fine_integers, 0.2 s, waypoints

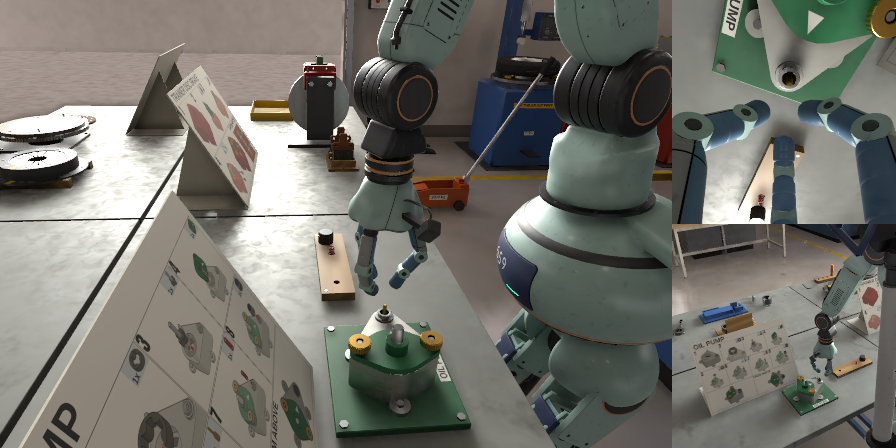R 325 142 106, 0 0 -100, 100 -8 0, 26, tips 0 -21 147, 18 11 147, -18 10 147. Base. Camera 416 678 456, -5 -89 -45, -100 4 2
32547,14247,10578,-23114,-21252,-81,2580,0,-2084,14682,1788,1063,14691,-1827,1045,14660,0,0,0

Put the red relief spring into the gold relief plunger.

35465,3388,10232,-19355,-24798,-12,2673,0,-2127,14680,1833,1119,14691,-1901,1103,14663,-7,43,-5
